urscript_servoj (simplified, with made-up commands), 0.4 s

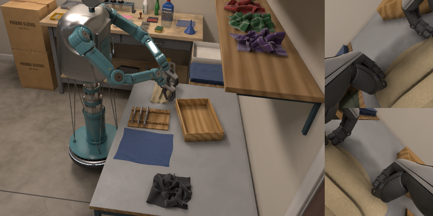R joints 46 8 -53 65 13 -61 43, 575 -67 815, -4 0 -100, 100 7 -4, 3, tips 15 37 123, 21 54 124, 4 57 124. L joints 62 18 -84 67 32 -54 61, 579 94 815, -5 0 -100, -100 7 5, 5, tips 15 -35 124, 21 -55 124, 4 -57 125. Torso joints 364. Base. Camera 683 -1730 1960, -7 80 -59, 99 13 6
right: servoj([0.7960, 0.1374, -0.9211, 1.1381, 0.2241, -1.0733, 0.7545])
right: rq_move(246)
right: set_thumb([0.015, 0.037, 0.123])
right: set_index([0.021, 0.054, 0.124])
right: set_middle([0.004, 0.057, 0.124])
left: servoj([1.0813, 0.3098, -1.4666, 1.1613, 0.5568, -0.9341, 1.0693])
left: rq_move(241)
left: set_thumb([0.015, -0.035, 0.124])
left: set_index([0.021, -0.055, 0.124])
left: set_middle([0.004, -0.057, 0.125])
set_torso([0.364])
set_base([0.000, 0.000, 0.0000])

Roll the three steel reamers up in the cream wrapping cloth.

right: servoj([0.8100, 0.1260, -0.9199, 1.1066, 0.2326, -1.0687, 0.7421])
right: rq_move(207)
right: set_thumb([0.015, 0.029, 0.125])
right: set_index([0.022, 0.062, 0.125])
right: set_middle([0.004, 0.062, 0.125])
left: servoj([1.0811, 0.3086, -1.4668, 1.1589, 0.5572, -0.9330, 1.0685])
left: rq_move(237)
left: set_thumb([0.015, -0.034, 0.125])
left: set_index([0.021, -0.055, 0.125])
